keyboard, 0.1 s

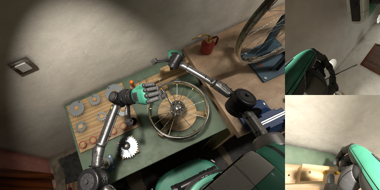R 45 1041 631, -1 100 0, 2 0 100, 11, tips 17 29 106, 17 65 108, 7 43 74, -10 41 66, -22 39 59. L 12 717 310, 98 2 20, -11 89 44, 0, tips 17 -39 106, 20 -52 108, 6 -44 64, -10 -42 58, -22 -41 52. Base. Camera 1181, -10 91 39, 99 11 0

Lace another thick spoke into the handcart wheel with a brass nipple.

R> f6
